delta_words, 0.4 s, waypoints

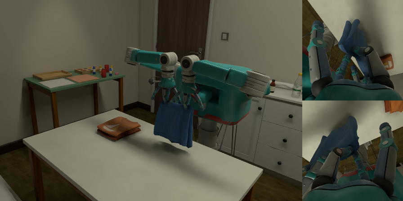R 90 410 1180, -1 100 0, 41 0 91, 0, tips 0 -7 123, 76 0 122, 0 6 126, -76 0 122. L 184 408 1093, 0 100 0, -41 0 -91, 2, tips 0 8 122, 79 0 121, 0 -7 124, -85 0 118. Base. Camera 655, 1 33 94, 100 -3 0

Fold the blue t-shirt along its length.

R right 6 up 12 away 7t500517490i500500500m500472481r500500500 L right 6 up 12 away 6 tipaway 0 close 2t500485491i500500500m500526482r500500501 B500500500
